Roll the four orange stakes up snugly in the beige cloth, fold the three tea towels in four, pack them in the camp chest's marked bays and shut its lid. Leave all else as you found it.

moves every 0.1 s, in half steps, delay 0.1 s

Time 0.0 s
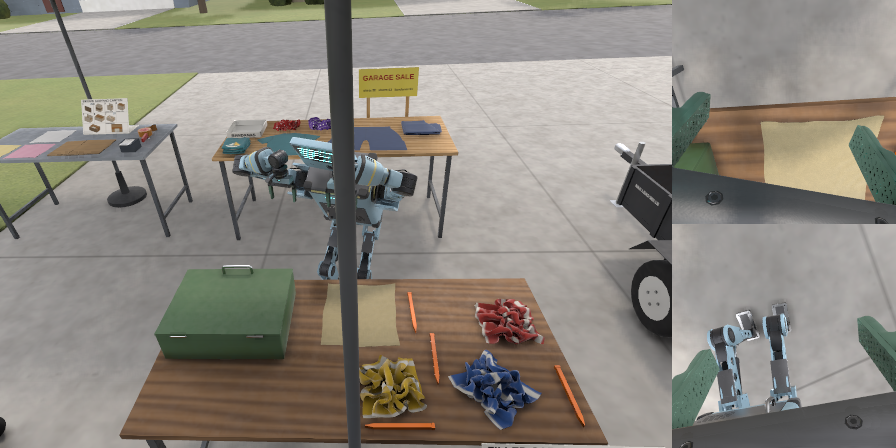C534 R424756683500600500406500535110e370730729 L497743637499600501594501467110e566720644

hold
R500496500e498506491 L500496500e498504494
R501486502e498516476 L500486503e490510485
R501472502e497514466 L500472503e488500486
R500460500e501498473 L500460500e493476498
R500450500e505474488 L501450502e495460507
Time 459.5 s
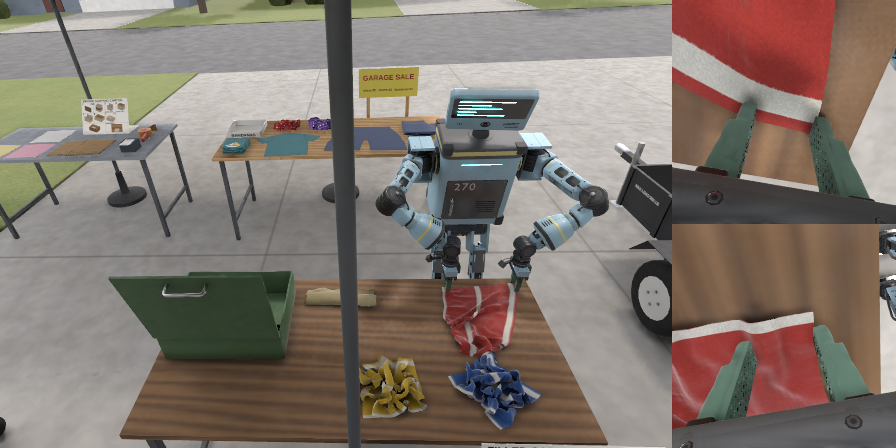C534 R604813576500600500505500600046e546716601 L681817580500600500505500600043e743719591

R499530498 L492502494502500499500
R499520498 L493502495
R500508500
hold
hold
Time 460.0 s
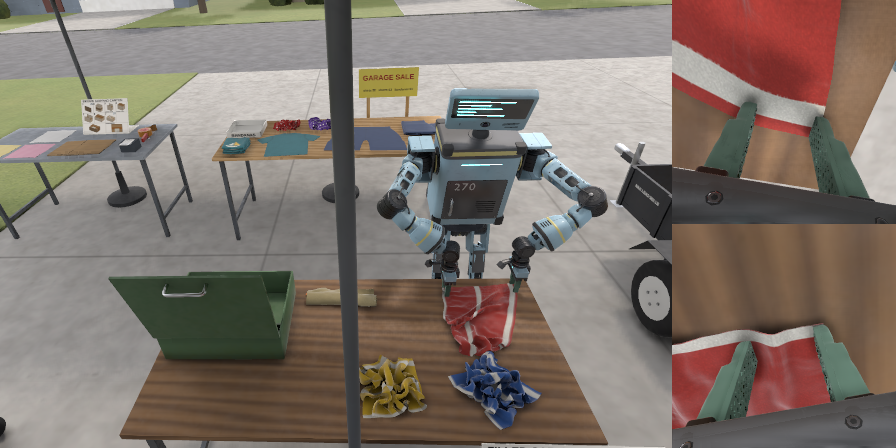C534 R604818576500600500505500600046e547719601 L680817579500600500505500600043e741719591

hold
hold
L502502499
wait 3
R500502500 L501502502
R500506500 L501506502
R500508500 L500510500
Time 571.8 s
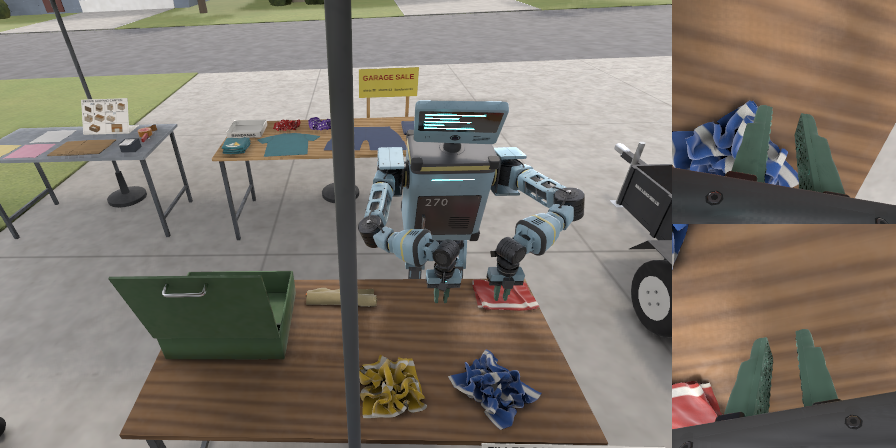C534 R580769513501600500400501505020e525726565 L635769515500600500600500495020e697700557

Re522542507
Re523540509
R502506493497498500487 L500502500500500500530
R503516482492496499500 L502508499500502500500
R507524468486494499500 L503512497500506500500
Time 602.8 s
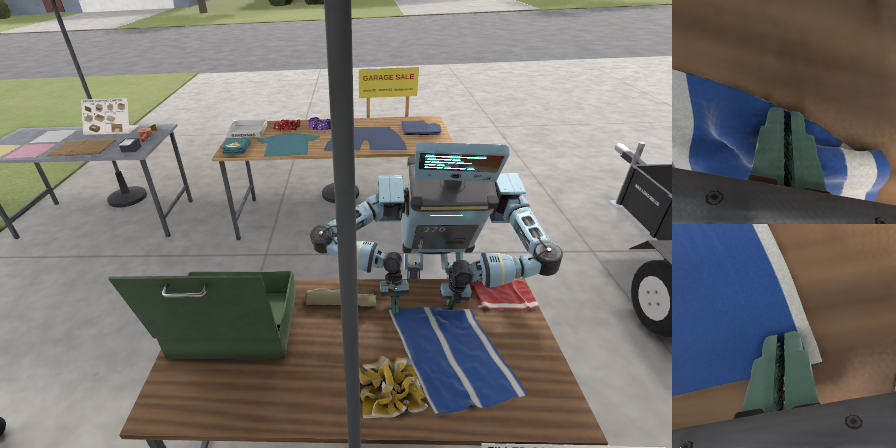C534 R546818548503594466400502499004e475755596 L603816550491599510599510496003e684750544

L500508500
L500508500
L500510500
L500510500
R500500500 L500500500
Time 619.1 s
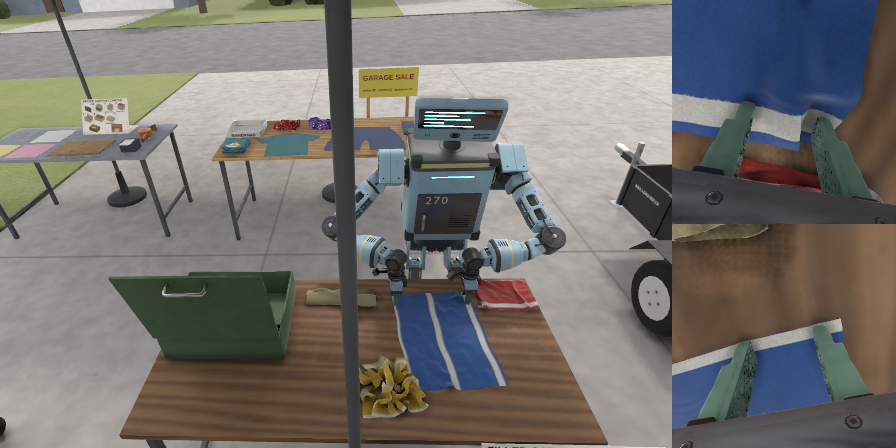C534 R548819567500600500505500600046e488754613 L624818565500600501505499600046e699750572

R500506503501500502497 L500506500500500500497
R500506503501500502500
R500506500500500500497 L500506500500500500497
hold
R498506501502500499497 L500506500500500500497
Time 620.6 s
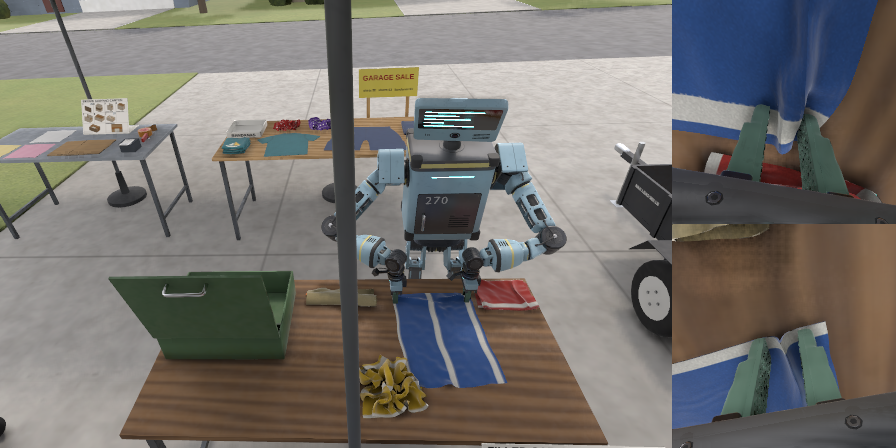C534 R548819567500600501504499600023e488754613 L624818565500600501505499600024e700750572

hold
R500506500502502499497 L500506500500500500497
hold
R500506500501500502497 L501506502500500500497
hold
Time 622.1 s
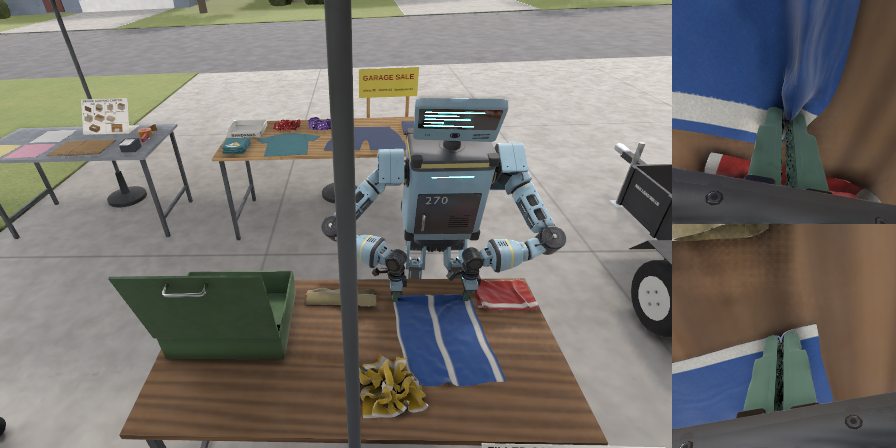C534 R548819567500600500505500600003e488754613 L624818565500600501505499600006e699750572

hold
R500506503500500500507
hold
hold
R500506500503500500500
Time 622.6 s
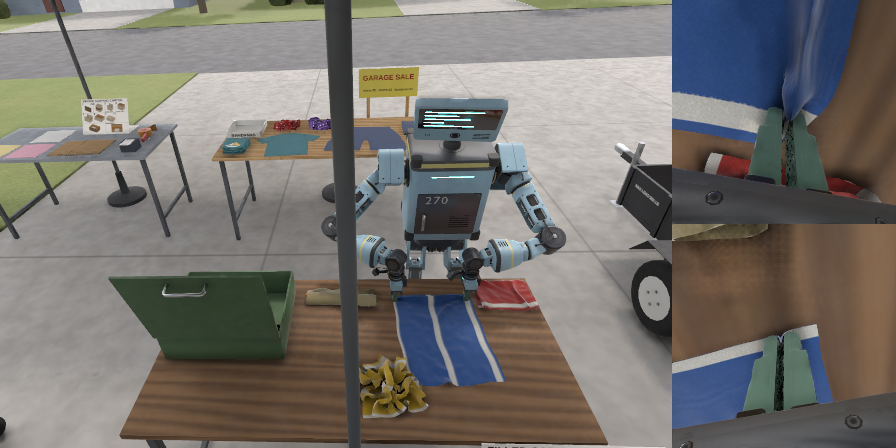C534 R548819567500600500505500600003e488754613 L624818565500600501505499600005e699750572

hold
hold
R498506501500500500492 L503506500500500500497
hold
hold
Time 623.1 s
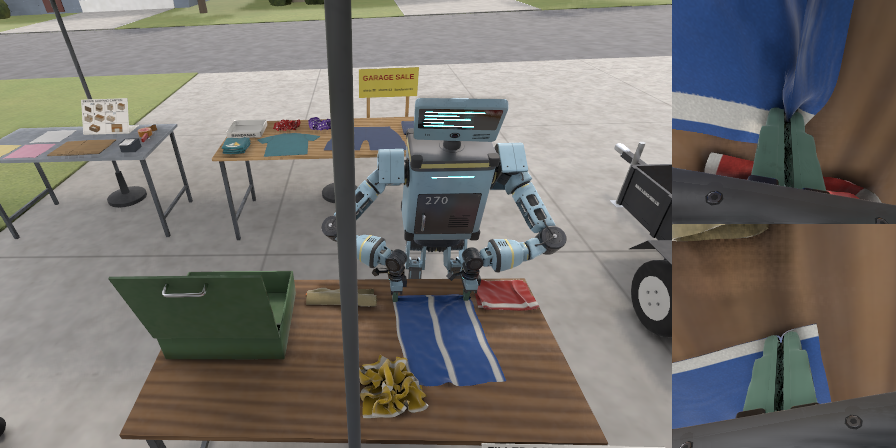C534 R548819567500600501504499600003e488754613 L624818565500600501505499600003e700750572

hold
R498502501 L502504499
R498498501 L502498499
R500488500 L502488499
R500478500 L501478502
R500466500 L501466502
R500462500 L502462499
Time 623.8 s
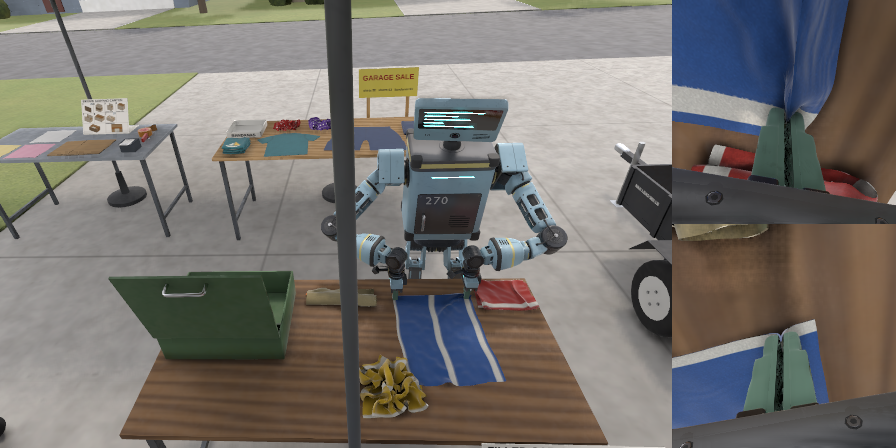C534 R548814567500600501505499600003e487753613 L624813565500600501505499600003e700748571

R500474500 L500474500
hold
hold
hold
hold
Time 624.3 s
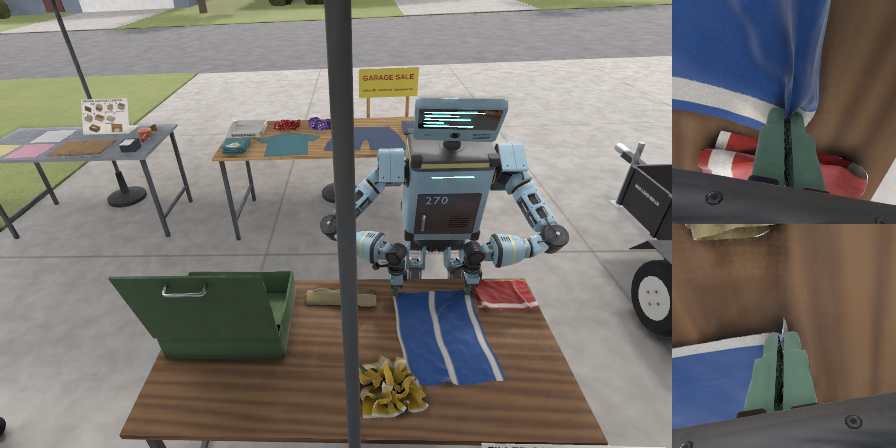C534 R548811567500600501505499600003e486752612 L624810565500600501505499600003e700747570

hold
hold
R500486494 L499486493
R500466487 L501468486
R500446479 L502446477
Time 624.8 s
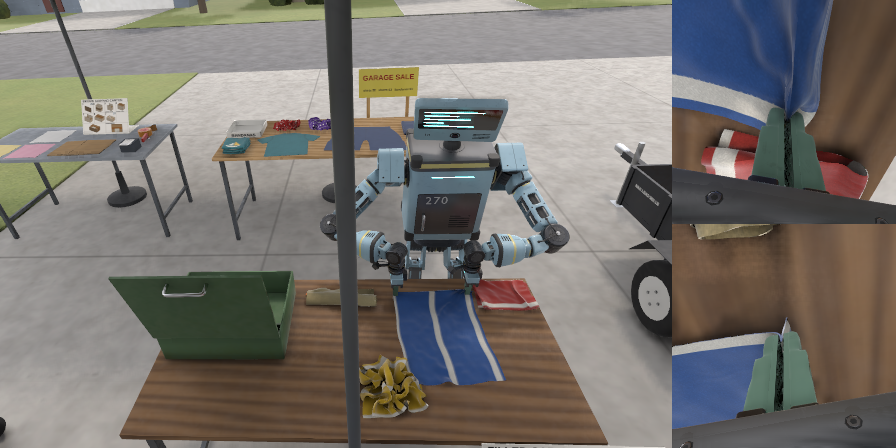C534 R548807565500600501505499600003e486751611 L624806563500600501505499600003e700745569

R501436473 L502434472
R501428470 L500428469499500498500
R501428470 L501428470
R501428470 L501428470
R502426472e504466465 L501428470
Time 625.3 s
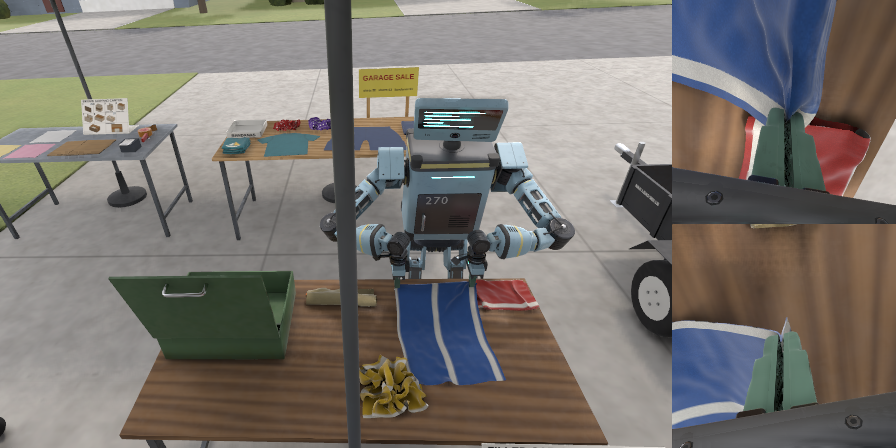C534 R548788558500600501505499600003e488745603 L625787555500600500505500600003e700735565

R502426472498500501500e499450462 L501428470
R502426472e496436459 L501426470
R503424473e495426460 L502424472
R505418472e497422463 L505418472e500440484
R506414474e503422466 L506412474e503424485
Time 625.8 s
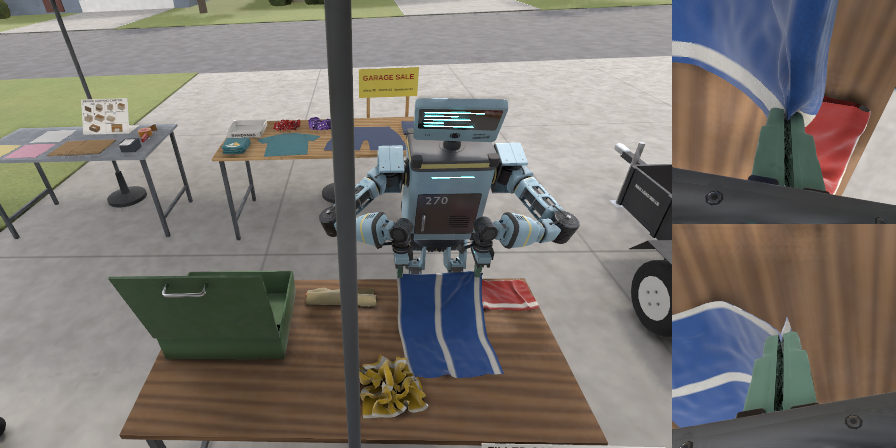C534 R549767550500600500505500600003e487727592 L625766548500600500505500600003e700723560

R509410477e505418469 L508408475500498500500e504416489
R509406477e508410472 L509406477e503418495
R509402477e512412477 L510404475e504414499
R509402477e516412481 L512402477e503412503
R510402478e520412486 L512402477e502410509
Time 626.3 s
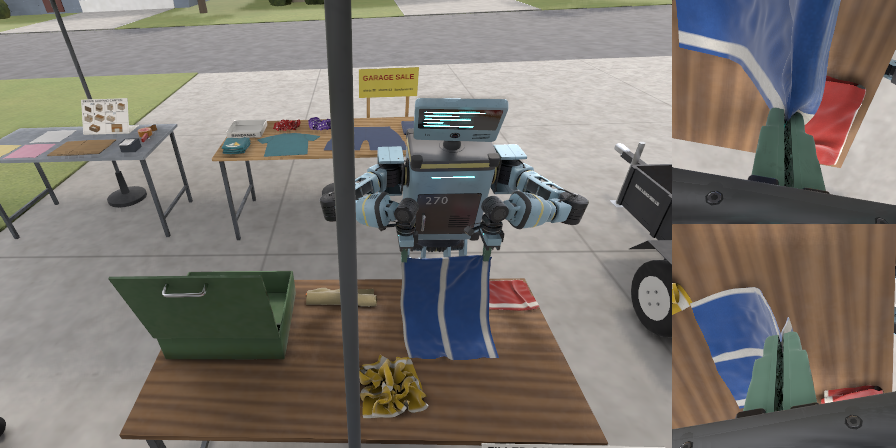C534 R552741544500600500505500600003e490704585 L628740541500600500505500600003e700700559

R510400478e524412488 L510400475e496416511
R510402478e526410493 L512402477e495420515
R513406481e530414498 L514406483e497418521
R516406489498500501500e533416501 L518404487e499418527
R523412499e534422505 L524412498e506426532
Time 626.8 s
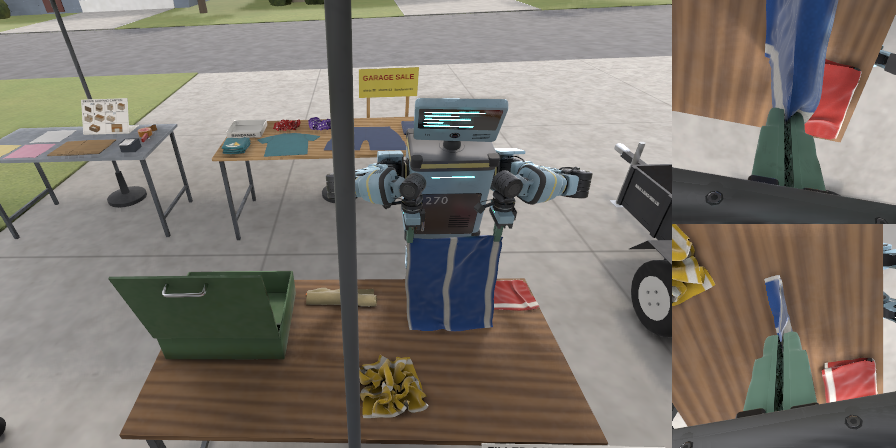C534 R555717539501600500505500600003e495685584 L631716536500600500505500600003e700681563

R528416508e536426508 L531416508e513430536
R533416514e536424514 L533414514e515432542
R536420517e541426517 L536418517e516436544
R536420517e543432516 L536420517e511440546
R533420517e543438519 L534418515e508444546
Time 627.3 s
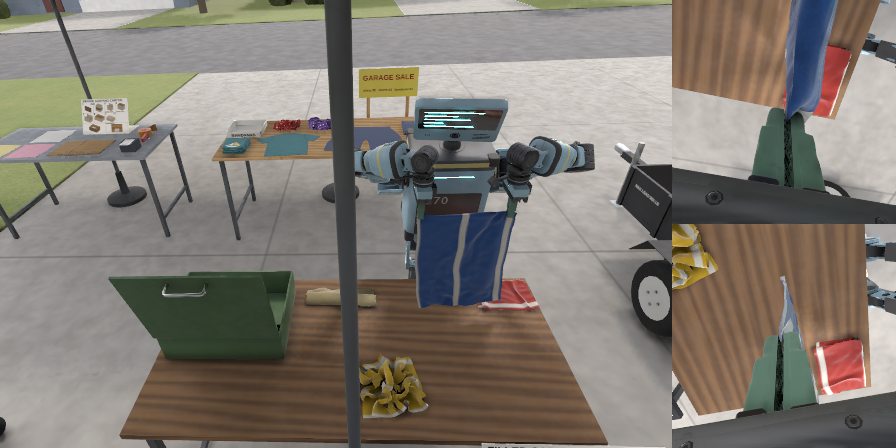C534 R564691542500600500505500600003e507661588 L640691540500600500505500600003e703659575

R527438513e537448518 L529436512e504456539
R519458510e529466512 L521456509e503466529
R510476505 L510476505499498498500
L501490502
R499502498501500502500
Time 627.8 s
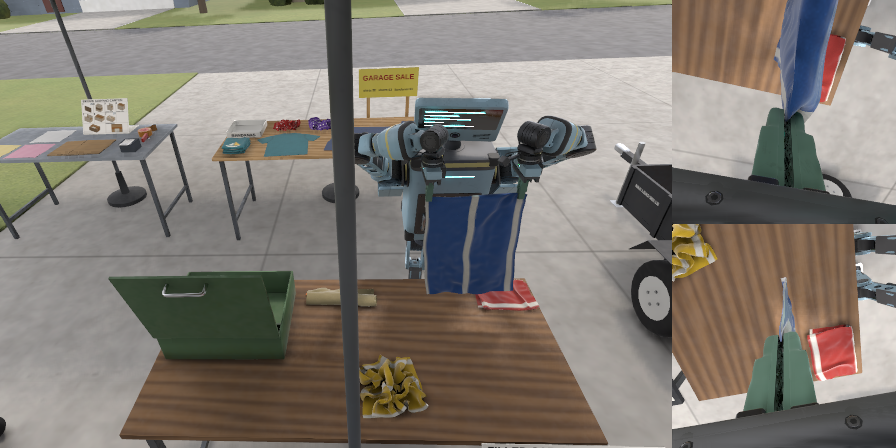C534 R569681544500600500505500600003e513653590 L645681542501600500504500600003e704652582

hold
hold
L501500502
hold
hold
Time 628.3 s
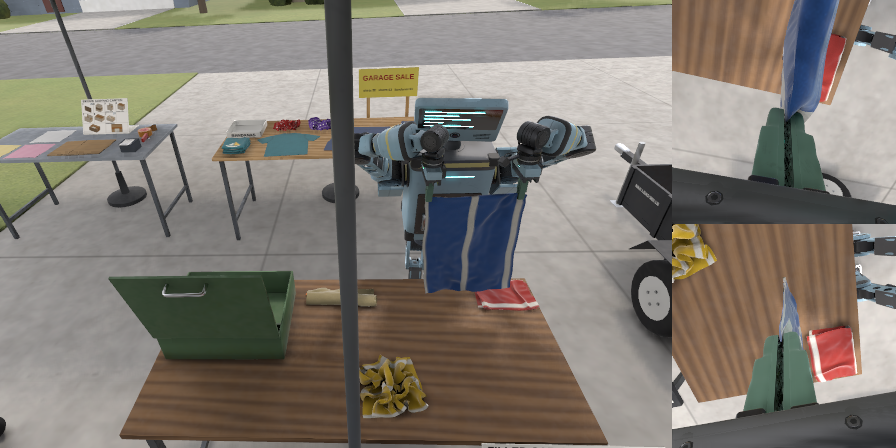C534 R569681544500600500505500600003e514653590 L644681542501600500504500600003e704652582

hold
hold
hold
hold
hold
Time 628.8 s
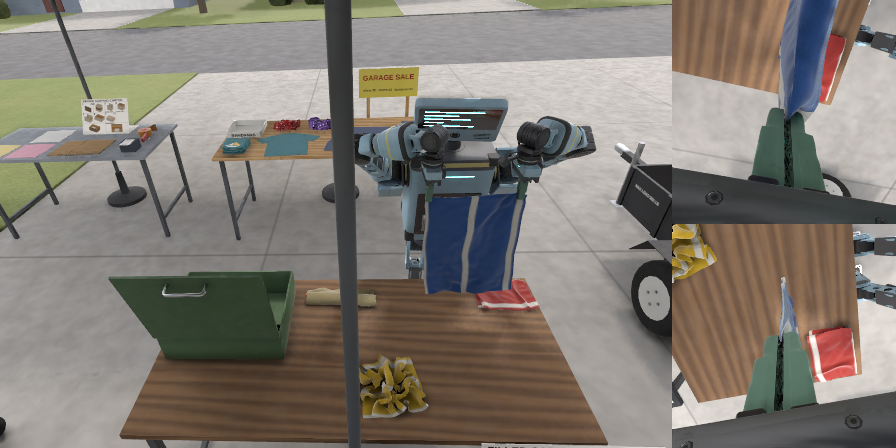C534 R569681544500600500505500600003e514653590 L644681542501600500504500600003e704652582

hold
hold
hold
hold
hold
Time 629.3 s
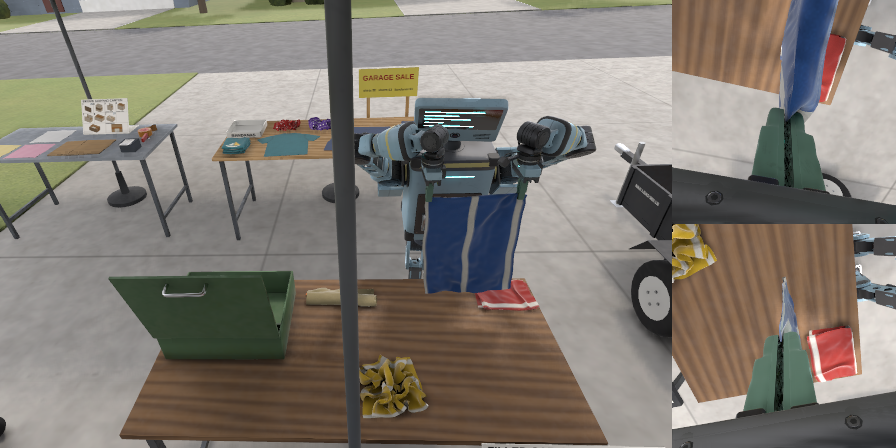C534 R569681544500600500505500600003e514653590 L644681542501600500504500600003e704652582

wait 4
B497498500
B488492500
B475484501
B464476501
B456471501
B453470501
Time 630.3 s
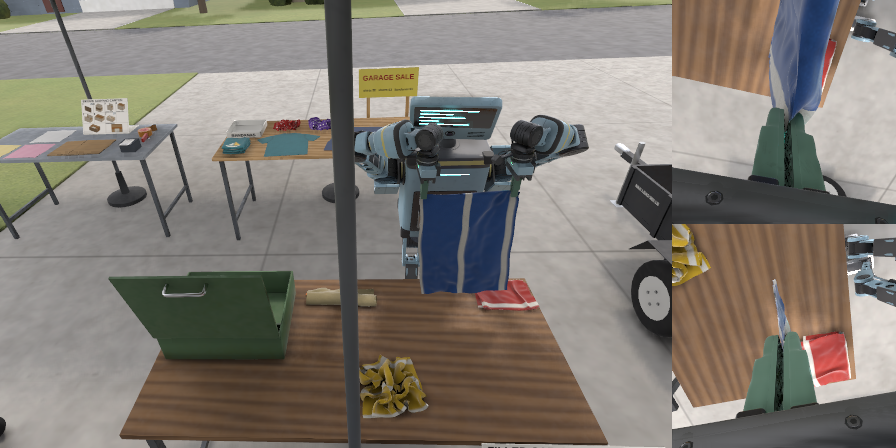C534 R562681556500600500505500600003e505653605 L638681553500600500504500600003e695652597

B455471501
B462475501
B473482500
B486491500
hold
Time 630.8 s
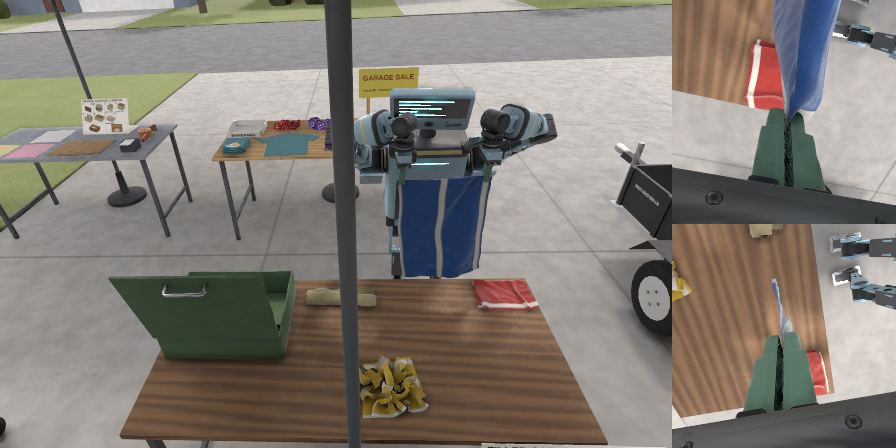C534 R550681577500600500504500600003e495653622 L626680575501600499504501600003e685652615

hold
hold
hold
hold
hold
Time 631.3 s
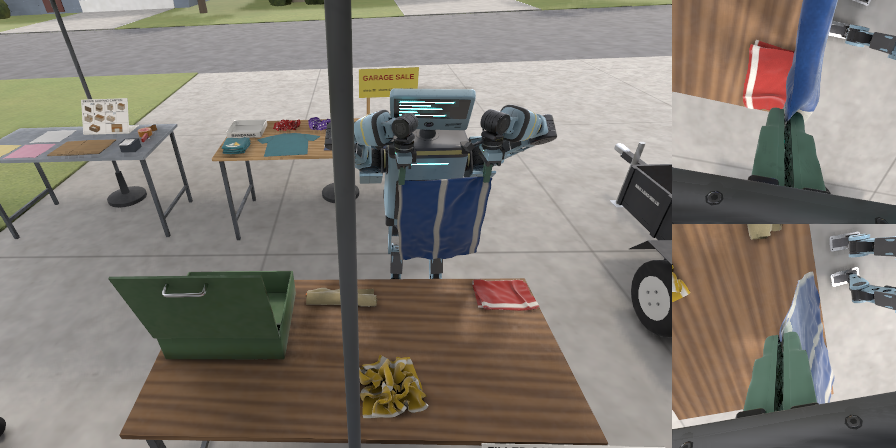C534 R550681577500600500504500600003e495653623 L626681575500600500504500600003e685652615

hold
hold
hold
hold
hold
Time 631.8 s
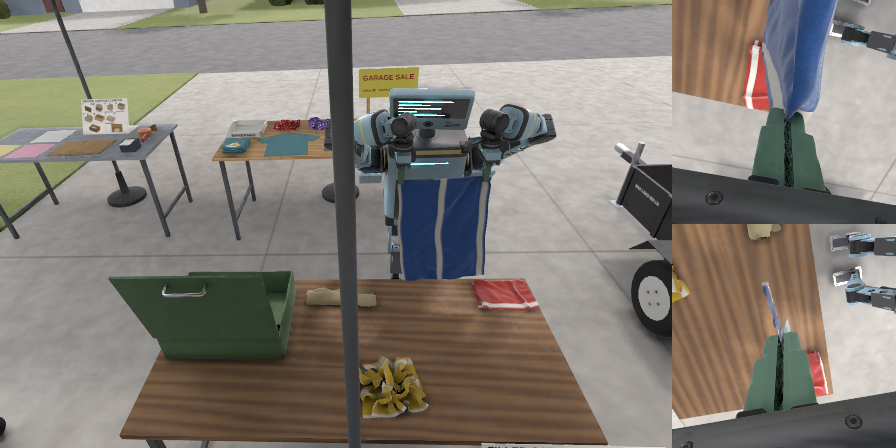C534 R550681577500600500504500600003e495653623 L626681575501600500504500600003e685652615

L500500500
hold
R501502507 L501502507
R500502521 L501502523
R498502541 L501500541
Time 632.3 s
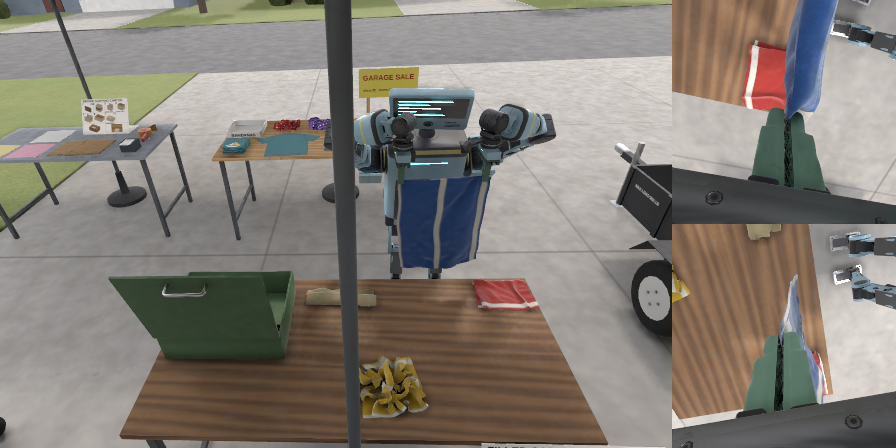C534 R550681577500600500504500600003e494653623 L626681575501600500504500600003e685652616

R498502559 L500502558
R499504567 L501504565
R499504567 L501504565
R501506565e475492529 L501504565501502502500e522492526
R501506565e476490531 L501504565e518490527
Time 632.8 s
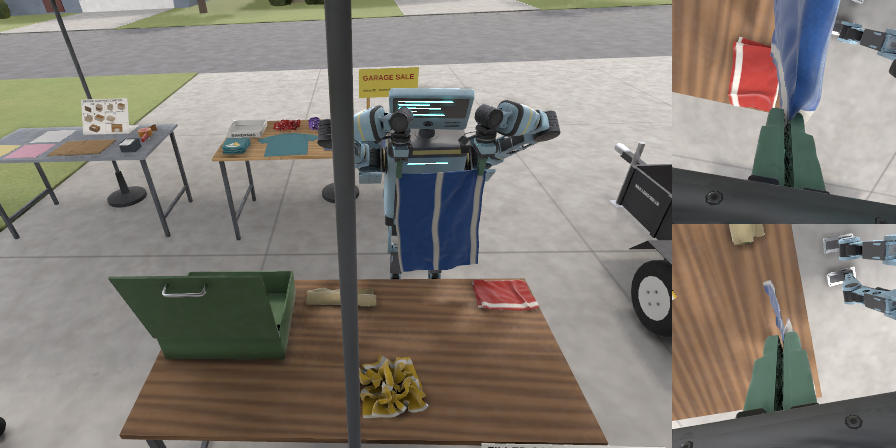C534 R550682592500600499504501600003e487652629 L626682590501600499504501600003e692651621

R499508564 L501508562e521494524
R498514557 L500514555
R498530544502502499500 L502528543501500502500
R499544533502502496500 L502544530501500504500
R500558518500500494500 L502558517502500506500
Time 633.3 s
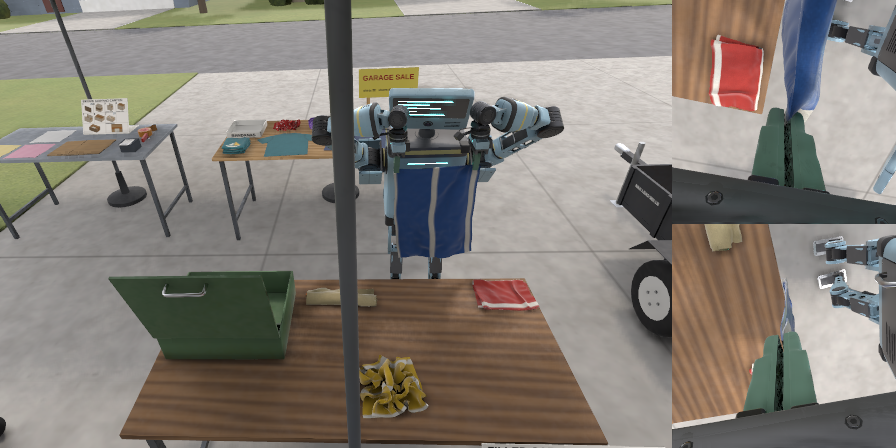C534 R550688609501600500505500600003e480653635 L626687607500600499505501600003e699651626

R499568508499500493500 L502568509501500507500e526526496
R498574504499500493500 L501574504501500507500e523528493
R497576503499500493500 L501576502501500507500e526530493
R498576501499500493500 L501578502501500507500
R498576501501500492500e479530494 L501578502501500507500
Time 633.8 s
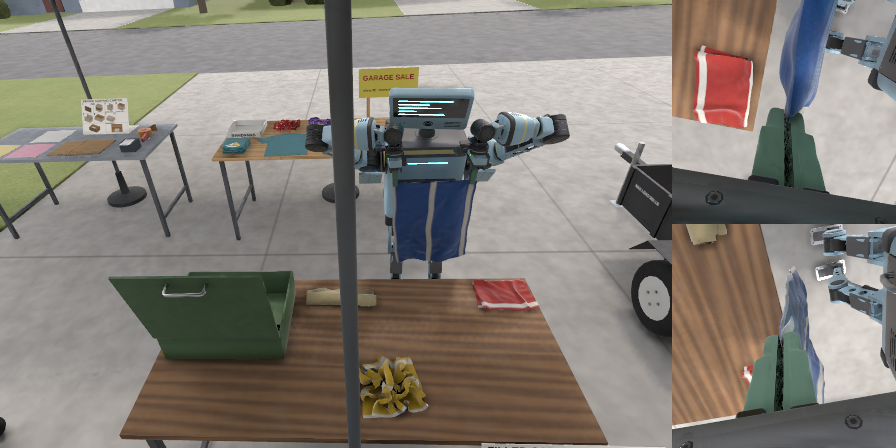C534 R550707611507600499505500600003e473662634 L627706609493600501505500600003e705659624

R499574498499500493500 L502574499499500508500
R497574497499500493500e490520498 L500574497499502508500e518534490
R500564487499498493500e493504504 L500564487500500506500e512528492
R499556474501500492500e487544482 L501558473501500507500e510530487
R498544457498500491500 L499546456499500508500
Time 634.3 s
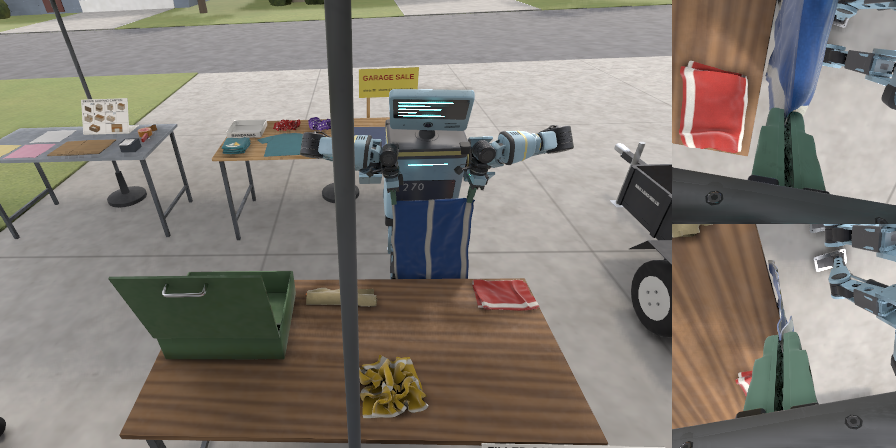C534 R550725610513599500505500600003e470666633 L627724608487599501505500600003e709667621

R496546440501500492500 L499546440502500509500
R497524429498500491500 L498524430499500508500
R497526429501500492500 L500526429499500508500
R499526428499500493500e503522482 L499528428498500507500
R497526426498500491500e508518482 L499528428499500508500
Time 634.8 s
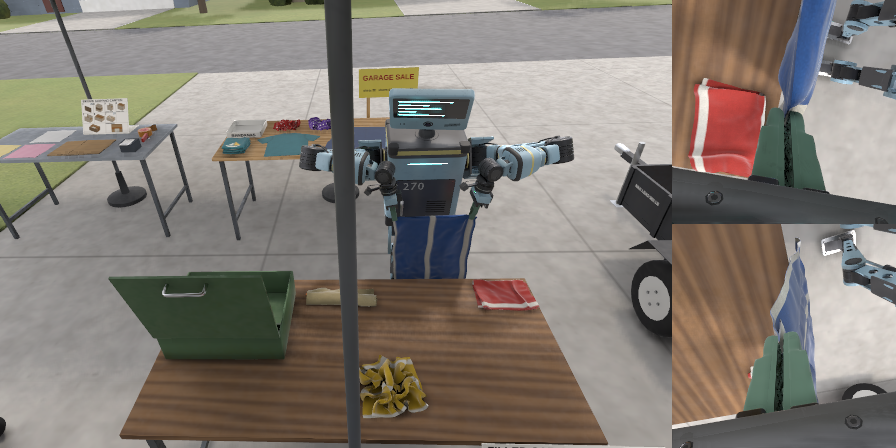C534 R549736593522598500505499600003e469679626 L626735590478598501505500600003e709677615

R497524426498500491500 L497526426499500508500
R497524426498500491500 L497524426498500507500
R497518423496500493500 L497518423497500505500
R496514422493500495500 L497516423494500505500e479510479
R498514420492500497500 L497514423493500504500
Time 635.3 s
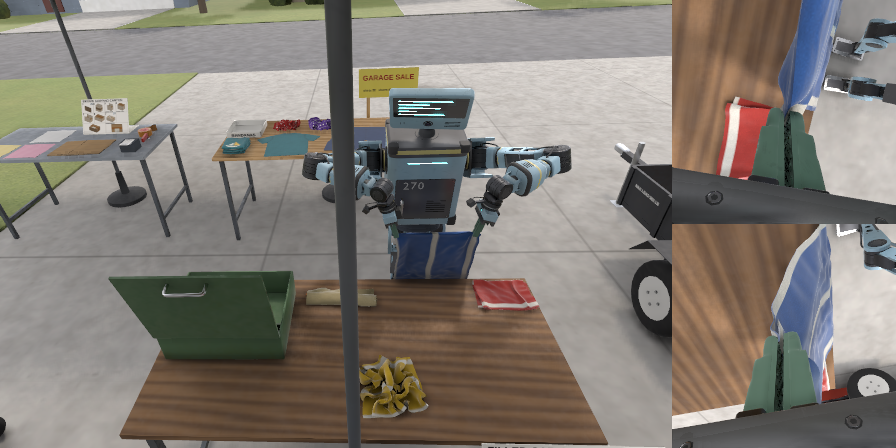C534 R548742572529596498504501600003e473684620 L625741570471596500505501600003e705682609

R499512422492500497500 L499512422493500504500
R498512420493500495500e526510472 L498512420493500504500
R498512420493500495500 L498512420493500504500
R497514423492500497500 L496514425494502505500
R497516426492500497500 L496516427492502507500
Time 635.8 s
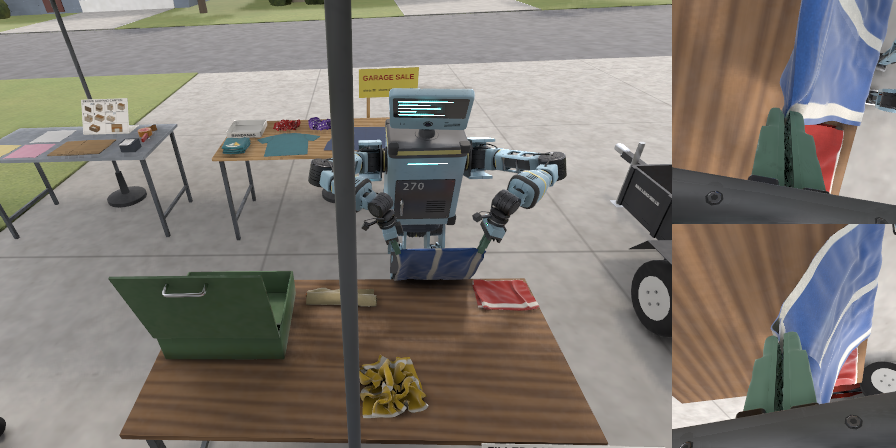C534 R547746551532594492504507600003e480689612 L624746549468595495505507600003e698688602

R498530436493500498500 L497530434493500504500e469518479
R500542445493500498500 L497542444493500501500
R499552453492500499500 L498552454492500499500
R499564459492502499500 L499564462492500499500
R500568463493502501500 L498568464493500501500
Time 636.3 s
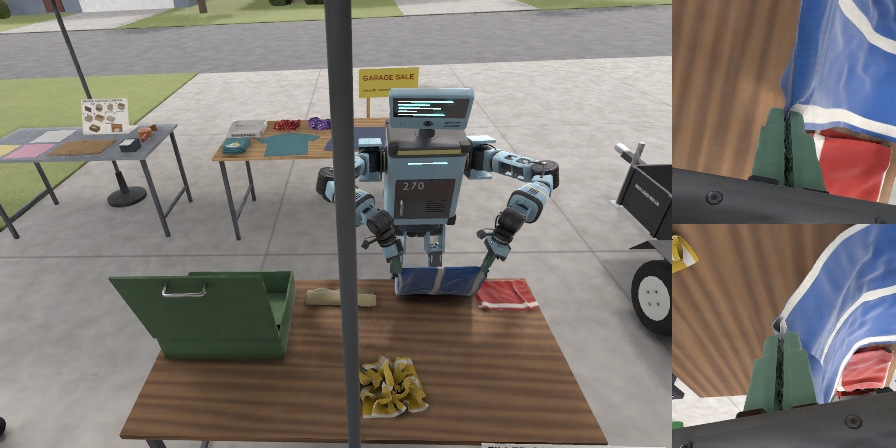C534 R546757536534593486504513599003e486697606 L623757534466593489505513599003e690695597

R500568466493500501500 L498568464493500501500
R501568467493500501500 L497568466493500501500
R500568466492500499500 L497568469493500501500
R500556482496500498500 L498558483
R501540504502500499500 L501542504500500500500
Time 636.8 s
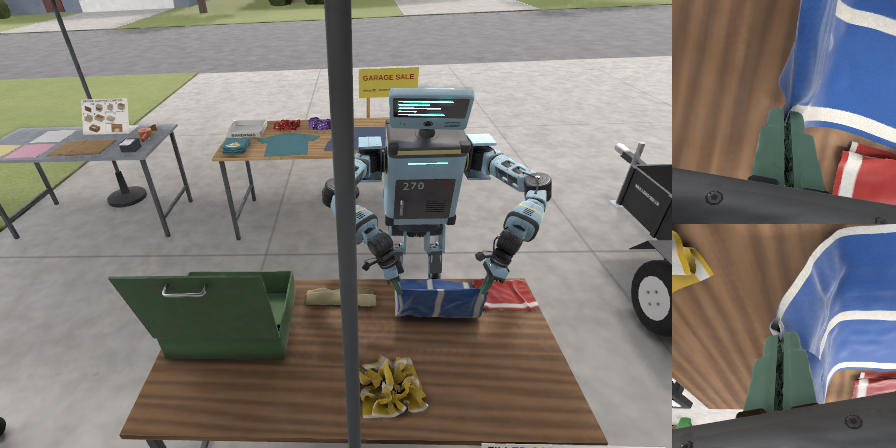C534 R546776527533592481504519598003e492708603 L623775525465592484505519598003e685706594

R502516533507500499500e487498506 L500518534508500501500
R501500562513500497500e470484515 L504500563515500503500
R501488578517500496500 L505488577518500503500
R502484582520500496500 L504482581518500503500e537476518
R501488572519500497500 L503488571517500501500
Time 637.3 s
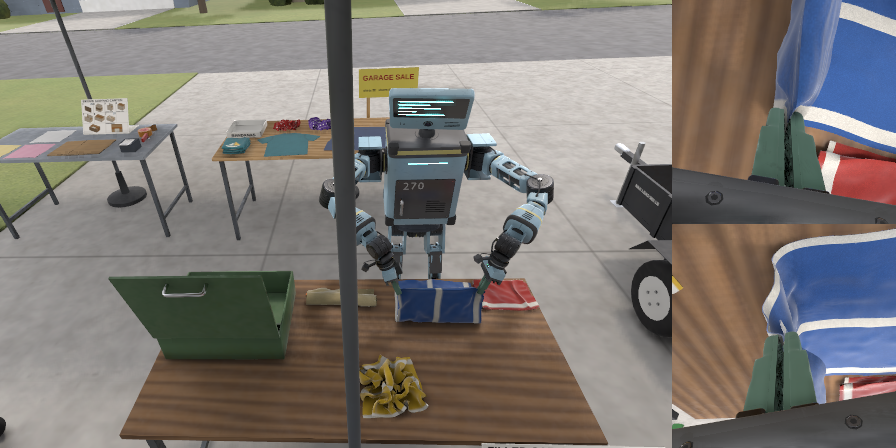C534 R547778538535593488505511599003e486706606 L623778536463593492505510599003e691706596

R502490554514500498500 L503490553514500501500
R499492533509498498500 L503494534510500499500
R499496514
L501498502
hold
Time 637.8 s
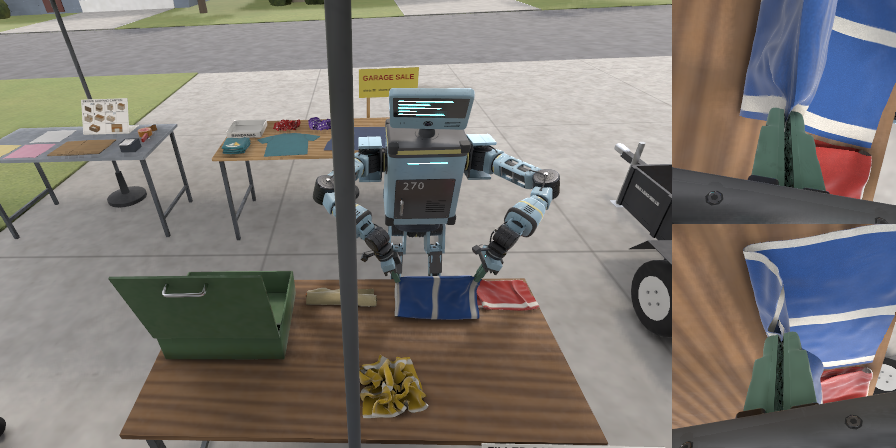C534 R547776551538593498504500600003e481704609 L624776548463593502505500600003e696703599

hold
hold
hold
hold
hold
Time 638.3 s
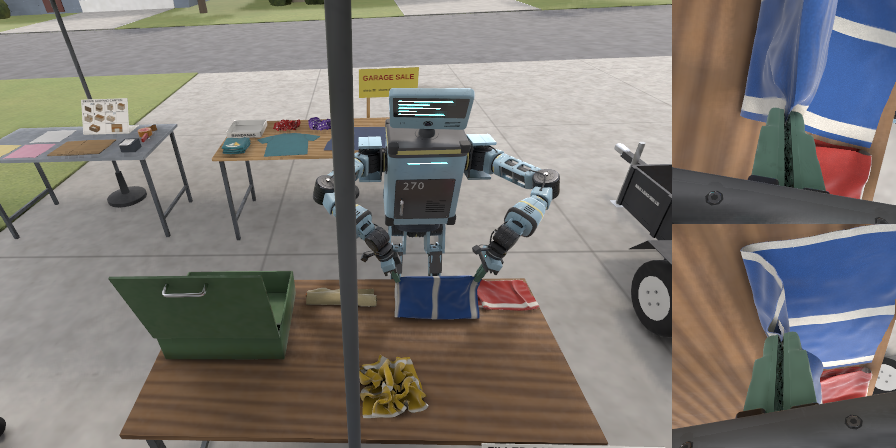C534 R547776550538593498504500600003e481704609 L624776548463593502505500600003e696702599

hold
R500500500
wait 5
R501508510501502504500 L502508509500500497500
R503518519501502507500 L504518517500500494500
R506530532501500510500 L507528526499500490500
